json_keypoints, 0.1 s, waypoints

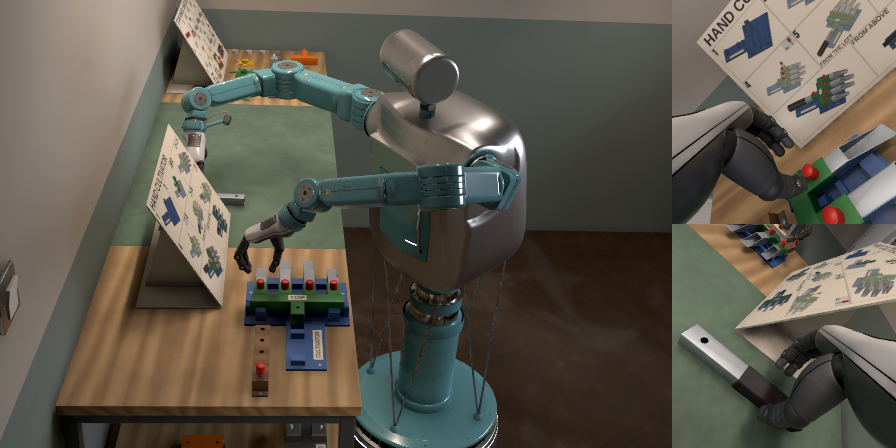R 494 -458 61, 0 0 -100, 57 83 0, 51, tips 15 14 125, 24 79 126, 6 80 126. L 587 47 109, 3 -3 -100, -85 52 -5, 37, tips 15 -20 125, 23 -73 126, 6 -72 125. Base. Camera 1357 1408 1137, -50 -70 -50, -83 56 5
{"right": {"points": [494.8, -457.4, 181.0, 474.4, -487.0, 61.1, 514.4, -428.6, 60.8], "thumb": [14.9, 13.7, 124.7], "index": [24.3, 79.3, 126.1], "middle": [6.0, 79.7, 125.7]}, "left": {"points": [583.1, 51.5, 229.1, 562.8, 62.3, 107.9, 611.8, 32.6, 110.6], "thumb": [14.8, -20.4, 124.7], "index": [23.4, -73.2, 125.7], "middle": [6.0, -72.5, 125.2]}, "base": [0.0, 0.0, 0.000]}

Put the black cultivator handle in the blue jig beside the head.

{"right": {"points": [495.4, -455.5, 175.9, 475.5, -484.9, 56.0, 515.4, -426.6, 55.9], "thumb": [15.0, 14.4, 124.7], "index": [24.3, 76.9, 126.1], "middle": [6.0, 78.2, 125.7]}, "left": {"points": [582.9, 51.5, 229.1, 562.8, 62.2, 107.9, 611.4, 32.7, 110.6], "thumb": [14.7, -20.1, 123.9], "index": [23.4, -73.4, 125.7], "middle": [5.3, -72.2, 125.4]}, "base": [0.1, 0.1, 0.001]}
